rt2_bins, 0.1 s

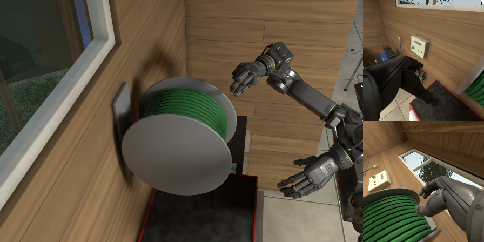R 493 11 1647, 62 48 -62, 22 65 73, 26, tips 13 20 104, 20 59 105, 5 59 105, -8 34 55, -18 33 50. L 335 236 1563, 67 -30 -68, -40 -91 0, 81, tips 13 10 103, 18 -89 104, 3 -89 105, -11 -90 102, -24 -88 86. Camera 462 915 2278, 17 -75 -64, -98 -19 -4

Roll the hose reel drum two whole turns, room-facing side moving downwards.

0 134 148 130 98 116 132 172 128 128 128 128 128 128 128 128 128 128 128 128 128 128 128 128 128 128 128 128 128 0 128 128 128 128 128 128 128 128 128 128 128 128 128 128 128
